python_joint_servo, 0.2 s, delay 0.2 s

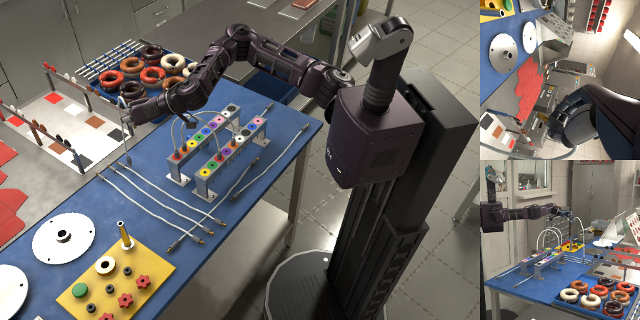R joints 105 51 -102 107 31 -71 23, 619 -252 321, 48 -68 -55, 86 50 12, 11, tips 12 28 104, 20 50 105, 5 52 105, -8 36 47, -18 35 43. Torso joints 747. Base. Camera 552 659 1077, -17 -66 -73, -97 25 0
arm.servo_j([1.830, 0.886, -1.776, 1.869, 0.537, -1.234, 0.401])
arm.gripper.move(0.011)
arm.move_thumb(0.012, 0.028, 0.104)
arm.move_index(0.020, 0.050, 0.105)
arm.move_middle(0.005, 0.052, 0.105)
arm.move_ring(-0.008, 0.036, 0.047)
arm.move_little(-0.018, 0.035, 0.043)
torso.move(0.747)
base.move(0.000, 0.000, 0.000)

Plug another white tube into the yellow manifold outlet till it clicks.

arm.servo_j([1.832, 0.904, -1.776, 1.894, 0.525, -1.239, 0.407])
arm.gripper.move(0.000)
arm.move_thumb(0.014, 0.044, 0.098)
arm.move_index(0.018, 0.040, 0.101)
arm.move_middle(0.005, 0.045, 0.101)
base.move(-0.039, -0.035, -0.001)
